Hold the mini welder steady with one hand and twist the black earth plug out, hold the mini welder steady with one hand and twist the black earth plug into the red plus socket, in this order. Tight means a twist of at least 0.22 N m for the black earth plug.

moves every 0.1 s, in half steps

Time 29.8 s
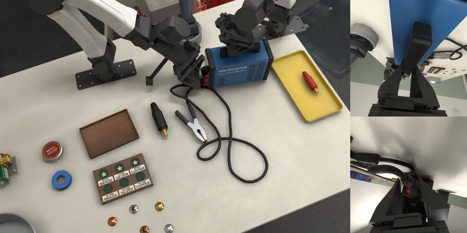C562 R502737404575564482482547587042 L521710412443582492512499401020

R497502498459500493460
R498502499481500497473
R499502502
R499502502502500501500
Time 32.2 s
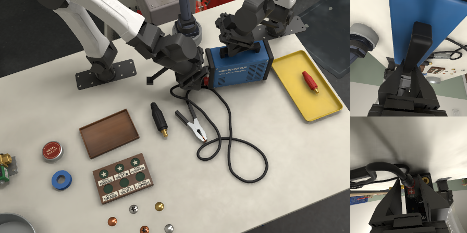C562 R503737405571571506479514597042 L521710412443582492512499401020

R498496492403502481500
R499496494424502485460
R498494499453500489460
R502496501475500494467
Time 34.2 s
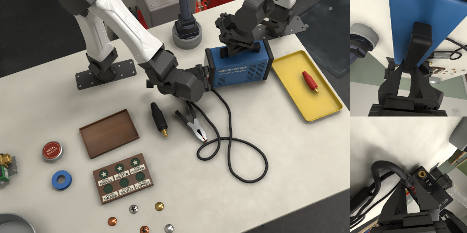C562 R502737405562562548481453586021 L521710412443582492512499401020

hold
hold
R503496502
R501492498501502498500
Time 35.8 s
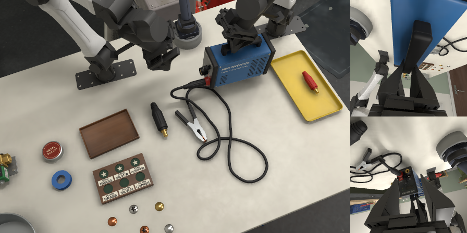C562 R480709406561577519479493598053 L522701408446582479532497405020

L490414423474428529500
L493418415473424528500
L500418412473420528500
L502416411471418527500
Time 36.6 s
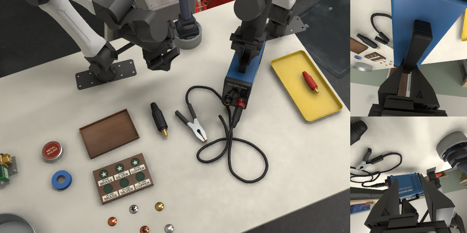C562 R480709406561577519479493598053 L532701395484584448595499469020

L526428419469414518500
L531432422470414517500
L534442429471416512500
L533450433472418510500
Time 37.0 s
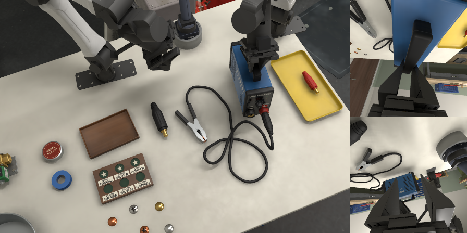C562 R480709406561577519479493598053 L538701389511584447598498518020

L530456438470428509500
L524462444470442507500
L515474450468462506500
L509488460472480503500
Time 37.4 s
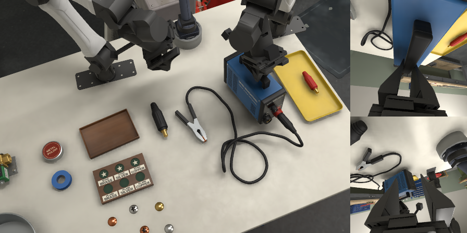C562 R480709406561577519479493598053 L542706385528584454587499550020

L506510483488492500500
L511526505502498497530
L510518511505500496500
hold
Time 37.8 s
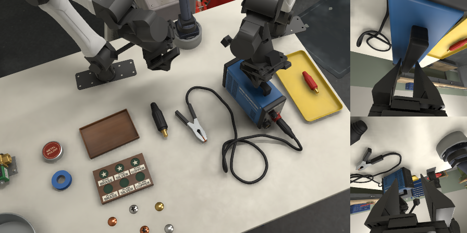C562 R480709406561577519479493598053 L542711385529585456586498552044

hold
L502498504
L499474509
L495446516
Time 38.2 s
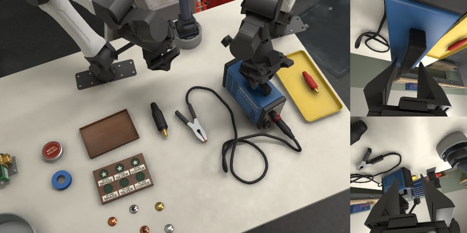C562 R480709406561577519479493598053 L542711386530585456586497552050

L488420519
L485412519
L486424517
L489444514501500498500
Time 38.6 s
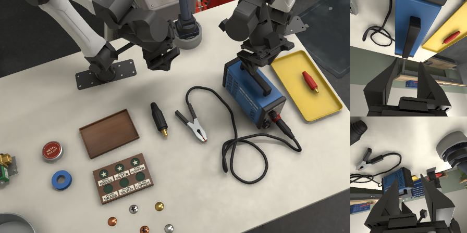C562 R480709406561577519479493598053 L540697389529585456586497551050

L494468510
L497484505
hold
hold
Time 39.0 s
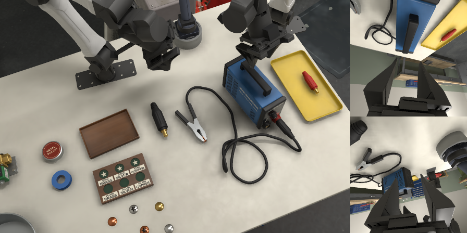C562 R480709406561577519479493598053 L540693391530585456586496551050

hold
hold
hold
hold
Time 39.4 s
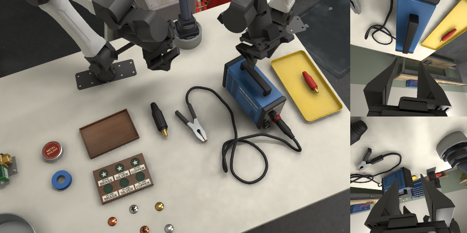C562 R480709406561577519479493598053 L540693391530585456586496551050

hold
hold
hold
hold
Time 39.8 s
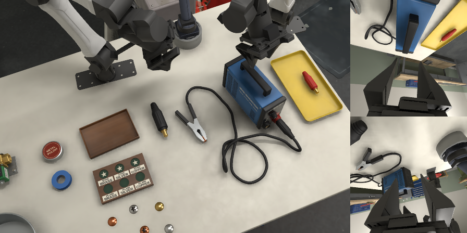C562 R480709406561577519479493598053 L540693391530585456586496551050

done
